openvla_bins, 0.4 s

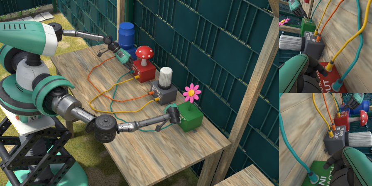R 193 135 1631, 49 43 76, -48 -59 65, 22, tips 16 21 124, 16 73 126, 6 43 74, -10 40 66, -22 39 60. L -68 -168 1959, 43 47 77, -51 -58 64, 22, tips 15 -21 124, 15 -73 126, 7 -44 74, -10 -41 66, -21 -40 59. Base. Camera 1235, 5 -76 -65

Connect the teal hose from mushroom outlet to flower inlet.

112 125 112 128 128 128 58 128 128 128 128 128 128 128 128 128 128 128 128 128 128 128 111 125 111 128 128 128 57 128 128 128 128 128 128 128 128 128 128 128 128 128 129 129 128 128 128
